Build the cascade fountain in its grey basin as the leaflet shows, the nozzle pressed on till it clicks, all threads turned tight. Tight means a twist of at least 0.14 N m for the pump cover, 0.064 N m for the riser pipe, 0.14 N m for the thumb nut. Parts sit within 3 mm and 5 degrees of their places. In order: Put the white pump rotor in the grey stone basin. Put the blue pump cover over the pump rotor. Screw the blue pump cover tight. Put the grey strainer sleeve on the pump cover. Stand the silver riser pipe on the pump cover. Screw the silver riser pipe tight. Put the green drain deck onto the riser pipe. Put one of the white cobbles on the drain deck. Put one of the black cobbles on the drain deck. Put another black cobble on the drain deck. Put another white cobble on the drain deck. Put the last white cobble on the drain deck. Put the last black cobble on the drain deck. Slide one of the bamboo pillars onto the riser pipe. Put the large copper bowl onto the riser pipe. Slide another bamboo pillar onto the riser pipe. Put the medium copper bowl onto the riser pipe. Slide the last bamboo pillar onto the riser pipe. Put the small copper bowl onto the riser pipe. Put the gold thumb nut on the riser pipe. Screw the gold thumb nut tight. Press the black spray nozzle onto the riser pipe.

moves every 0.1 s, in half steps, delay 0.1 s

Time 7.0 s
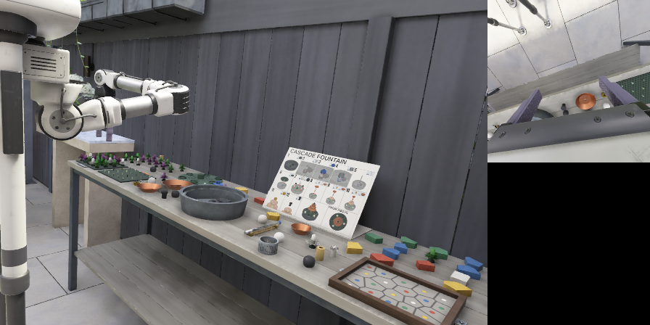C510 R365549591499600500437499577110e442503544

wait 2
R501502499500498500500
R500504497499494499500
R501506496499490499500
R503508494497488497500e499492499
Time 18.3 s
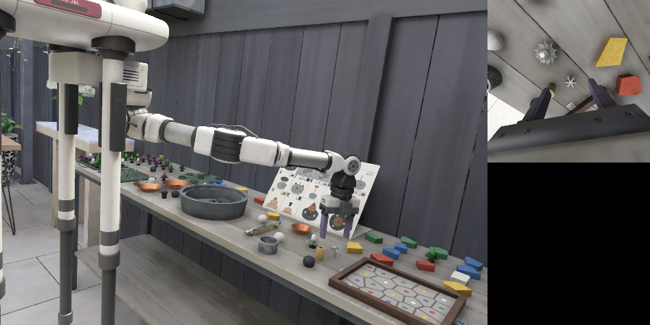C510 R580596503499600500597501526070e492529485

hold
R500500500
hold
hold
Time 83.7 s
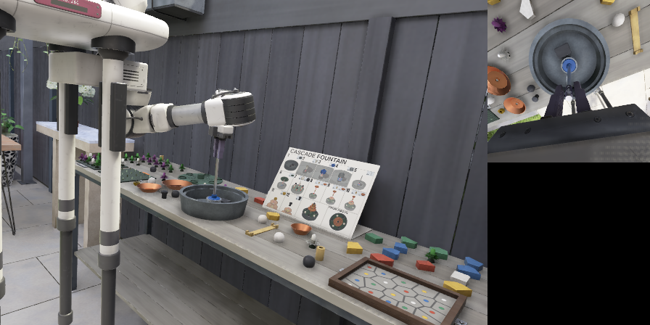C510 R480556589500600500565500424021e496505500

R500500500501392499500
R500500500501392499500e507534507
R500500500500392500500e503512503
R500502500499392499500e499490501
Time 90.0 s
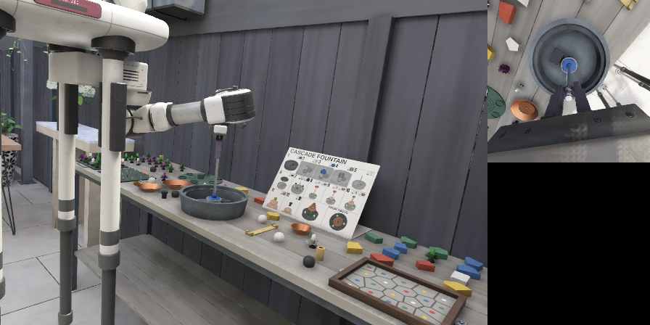C510 R480556589500600500512500401020e495503499

R499500501501392499500
R500500500501392499500
R500500500500392500500
R500500500500392500500
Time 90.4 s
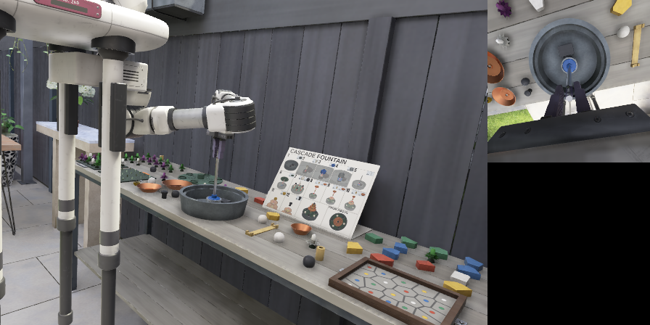C510 R480556589500600500578500438020e497509500

R500500500501392499500e499496501
R500500500501392499500
R500500500500392500500
R500500500500392500500e500498500
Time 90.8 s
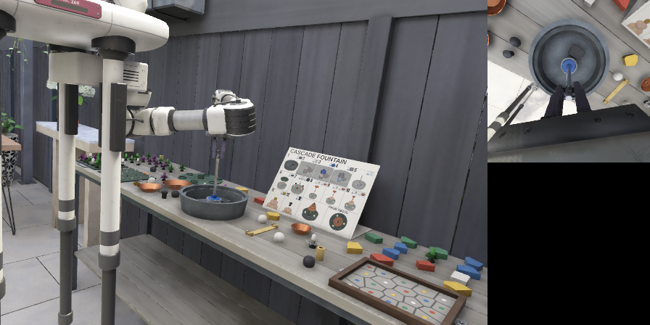C510 R480556589500600500599500510020e497511501

R500500500500392500500e497484497
R499500499501392499500
R500500500501392499500
R501500501500392500500e500494500
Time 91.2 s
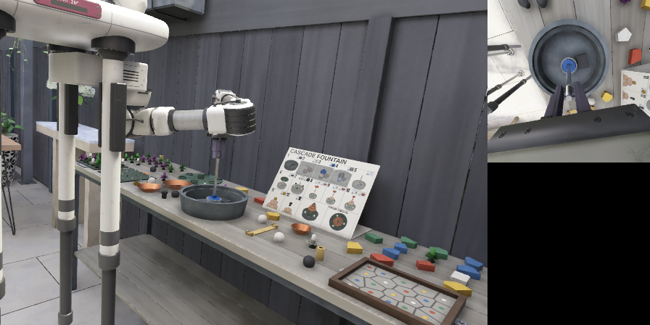C510 R480556589500600500571500571020e497511501

R500500500500392500500e497484500
R500500500500392500500
R500500500500398500500e501506501
R501500501500434500500
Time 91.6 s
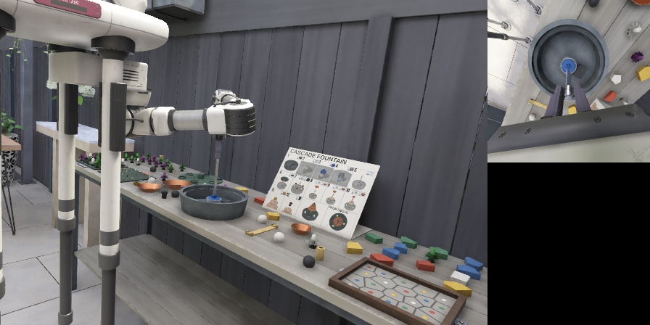C510 R480556589500600500491500600020e497511501

hold
R499500499
R500500500500500500479
hold
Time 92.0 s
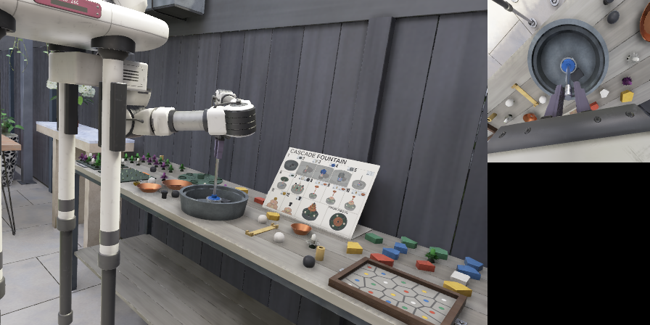C510 R480556589500600500462500593020e497511501

R500500500
hold
hold
hold
hold
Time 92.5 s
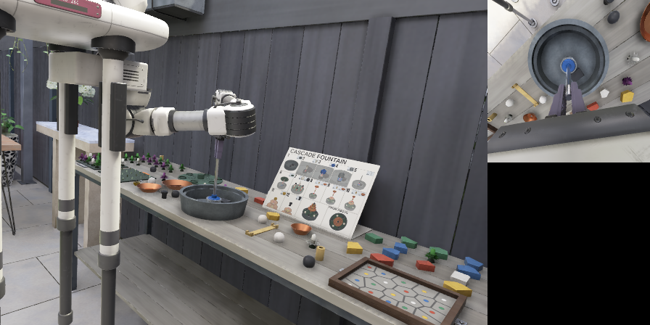C510 R480556589500600500462500593010e497512501

hold
R500500500500544500500
R500500500500586500500
R500500500500606500500
R500500500500608500500
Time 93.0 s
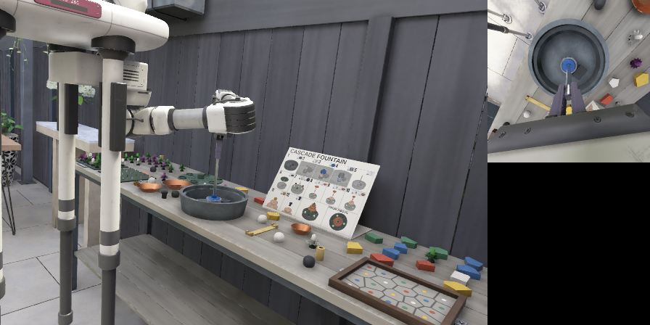C510 R480556589500600500501500600010e497509501

R500500500500608500500
R500500500500608500500
R500500500500608500500
R500500500500608500500
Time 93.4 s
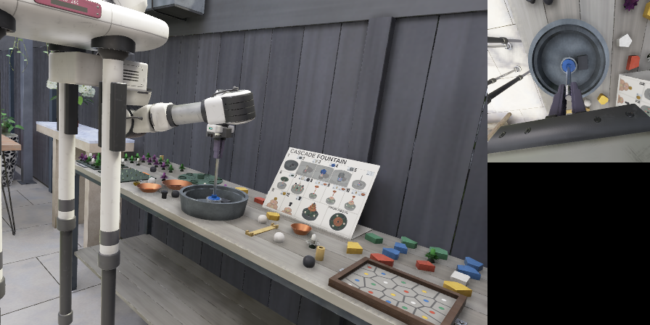C510 R480556589500600500571500571010e495503500

R500500500500608500500
R500500500500608500500
R500502500499608501500e490468501
R500500500499608501500e499494501
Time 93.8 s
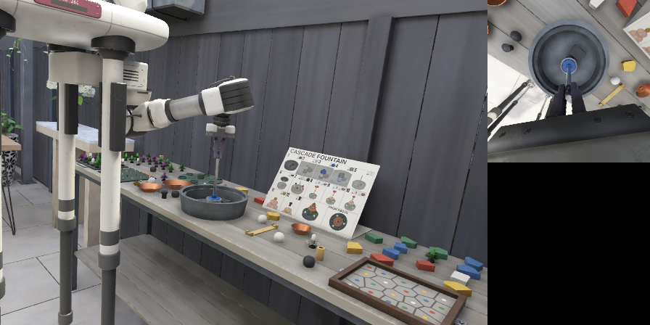C510 R480556589500600500600500501010e493495499

R500500500499608501500
R499500501499608501500e501502504
R499502501499610501500e503506503
R500502500500608503500e501504501
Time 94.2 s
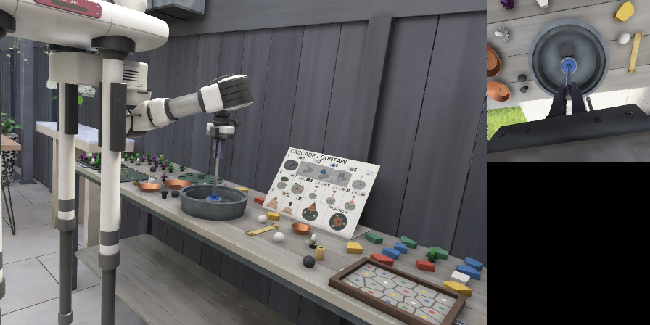C510 R480556589501600500572499430010e492493499

R500500500500608503500e503508497
R500502500500608503500
R499502501501608501500e500504500
R500502500501608501500e501508499
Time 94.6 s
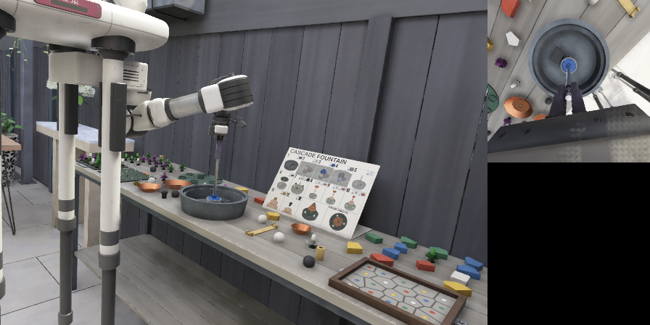C510 R480556589500600500502500400010e492493499

R500502500501608501500
R501502501500610503500e490472501
R499502501500608500500e490474501
R500502500500600500510e500500500
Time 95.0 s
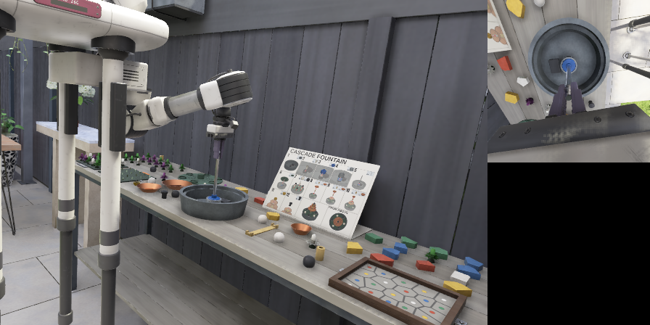C510 R480556589500600500431500428010e491491499

R500500500500564500500
R500500500500526500500
hold
hold
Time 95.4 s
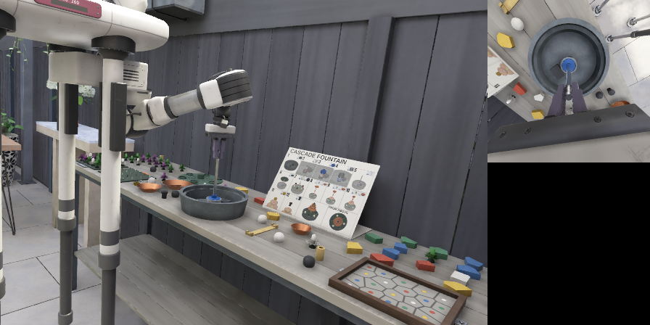C510 R480556589500600500409500459020e491490499

hold
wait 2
R500500500500458500500e510526499
R500500500500414500500
R501502501500392500500
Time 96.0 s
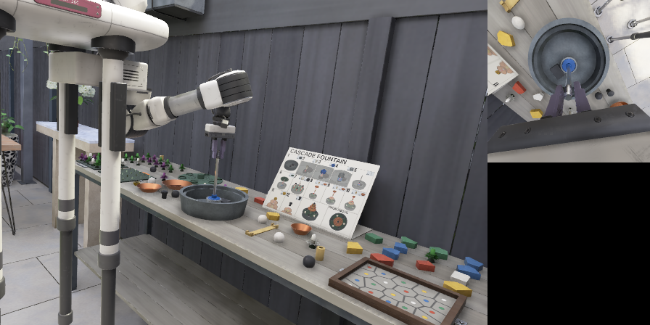C510 R480556589501600500413500450020e492491499

R501500501500392500500
R500500500500392500500
R499500499500392500500
R500500500500392500500
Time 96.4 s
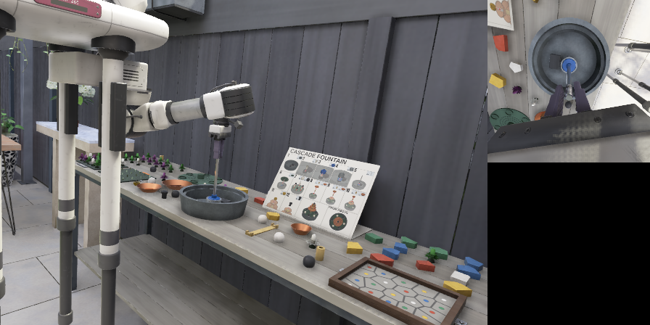C510 R480556589500600500473500404020e494499499

R500500500500392500500e510538504
R500502500500392500500
R500500500501392499500
R500500500501392499500
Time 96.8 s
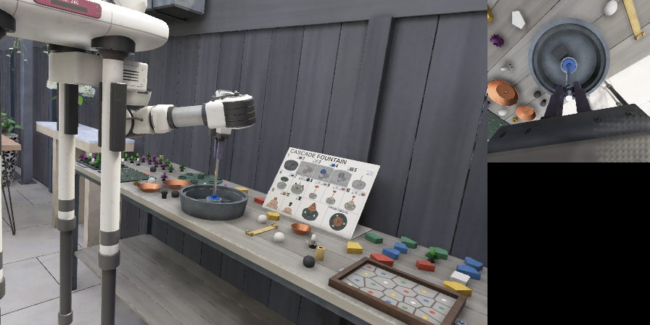C510 R480557589500600500549500413020e496507500

R500500500500392500500
R500500500500392500500
R500500500500392500500e499492499
R500500500500392500500
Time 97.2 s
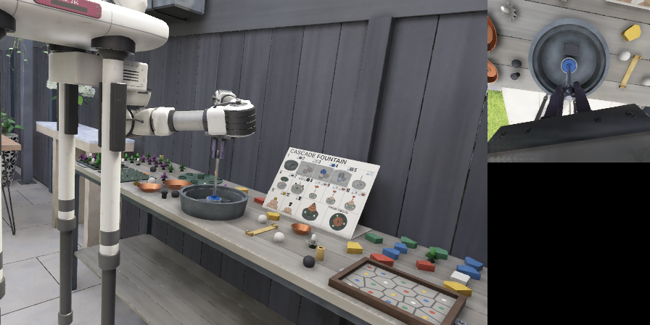C510 R480556589500600500593500463020e497512501

R500500500501392499500
R500500500501392499500e500504500
R500500500500392500500e497484497
R500500500500392500500
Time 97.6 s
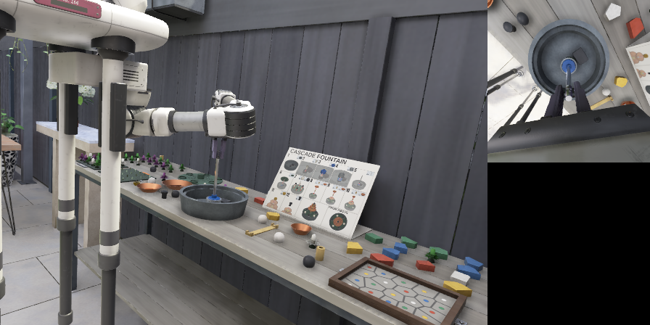C510 R480557589500600500592500539020e497512501

R500500500500392500500
R500500500500392500500e500498500
R500500500500392500500e499490499
R500500500500392500500
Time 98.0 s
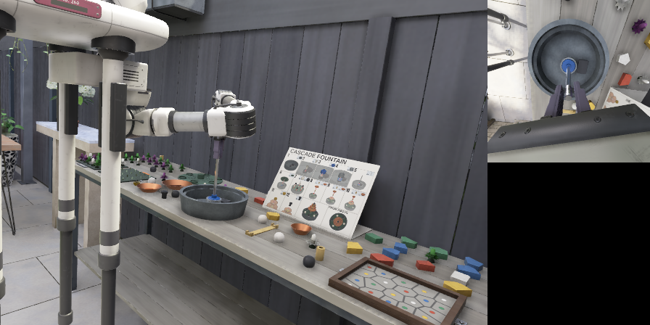C510 R480557589500600500538500592020e497512501

R500500500500398500500
R500500500500434500500
hold
R500500500
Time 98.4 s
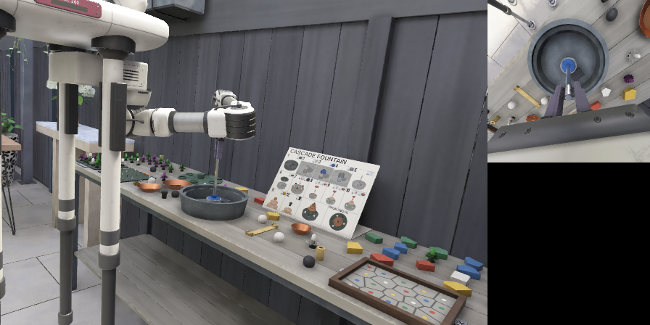C510 R480557589500600500464500593020e498514501

R500500500500500500479
hold
hold
hold
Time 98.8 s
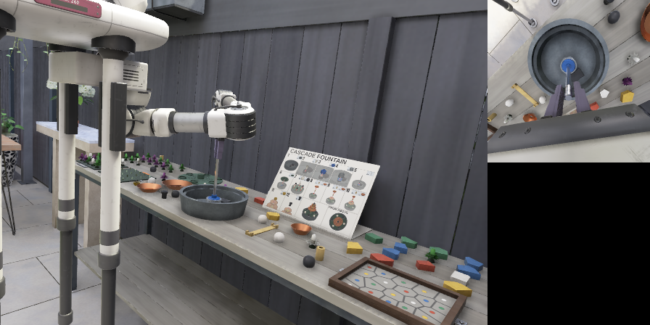C510 R480556589500600500462500593020e498514501

hold
hold
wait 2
R500500500500544500500
R500500500500590500500
